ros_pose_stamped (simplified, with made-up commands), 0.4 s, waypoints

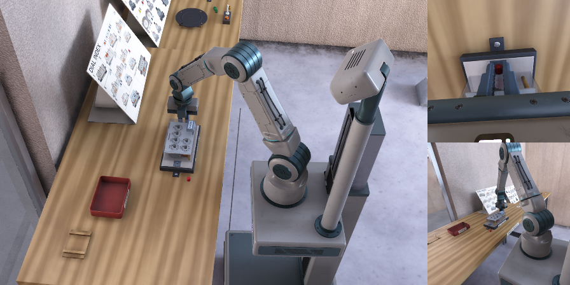R 425 -277 42, -1 0 -100, -100 8 1, 12. Base. Camera 309 1080 1489, 0 -66 -75, -100 -2 2
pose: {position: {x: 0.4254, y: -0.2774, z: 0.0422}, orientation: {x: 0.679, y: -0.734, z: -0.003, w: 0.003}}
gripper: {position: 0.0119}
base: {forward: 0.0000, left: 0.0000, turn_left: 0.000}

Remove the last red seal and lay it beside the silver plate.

pose: {position: {x: 0.4192, y: -0.2832, z: 0.0662}, orientation: {x: 0.679, y: -0.734, z: -0.003, w: 0.003}}
gripper: {position: 0.0000}
